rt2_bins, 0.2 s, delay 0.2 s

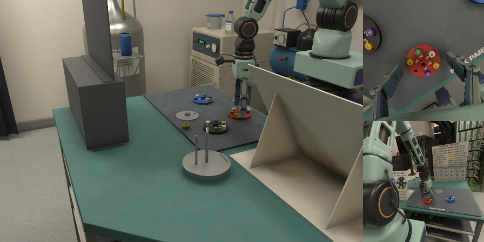R 418 -25 40, 0 -1 -100, -46 -89 1, 104. Base. Camera 1083 847 470, -40 -82 -41, -90 44 0

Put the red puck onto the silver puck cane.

0 128 128 127 128 128 128 118 128 128 128
